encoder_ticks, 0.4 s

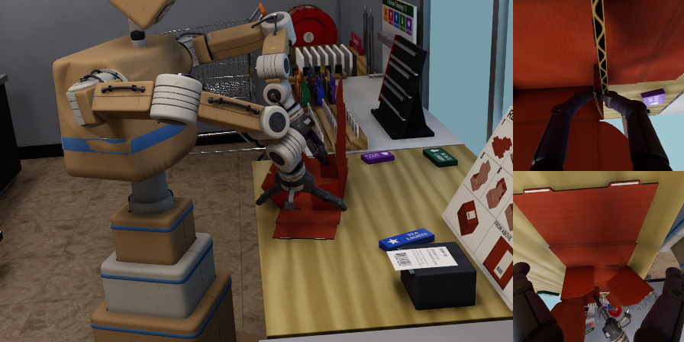R joints 104 30 -123 82 -34 33 -25, 471 -146 42, -2 55 -83, -100 1 3, 126, tips 0 -101 126, 0 103 128. L joints 106 17 -112 111 -72 -27 96, 475 164 56, 54 3 -84, -5 100 0, 0, tips 0 5 145, 0 -8 146. Torso joints 425. Base. Camera 807 -1560 669, -28 90 -34, 96 27 -7
3232,2392,652,2981,1658,2418,1764,126,0,-101,126,0,103,128,3253,2242,776,3310,1227,1740,3144,0,0,5,145,0,-8,146,425,0,0,2048

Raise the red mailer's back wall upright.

3088,2381,721,2914,1807,2463,1683,126,0,-101,127,0,102,128,3248,2241,774,3302,1231,1745,3136,0,0,-7,138,0,11,136,425,0,0,2048
